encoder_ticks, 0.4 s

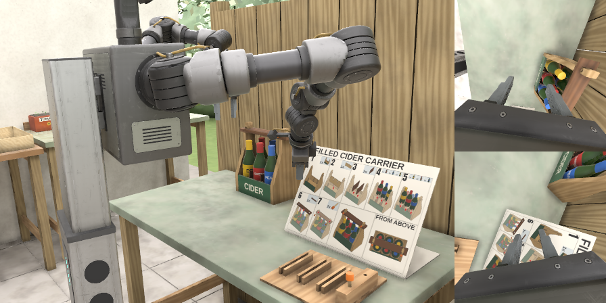R joints 99 30 -120 116 -35 -17 26, 519 -95 217, 29 43 -86, 53 68 52, 35. L joints 123 44 -123 108 -74 19 68, 499 351 339, 0 0 -100, 99 15 0, 66. Torso joints 772. Camera -253 -1112 592, 44 86 -23, 88 -47 -5
3179,2388,683,3370,1647,1857,2340,35,3450,2550,643,3280,1204,2265,2827,66,772

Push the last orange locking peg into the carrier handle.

3152,2551,652,3337,1640,2060,2310,38,3444,2550,642,3280,1208,2259,2828,66,776
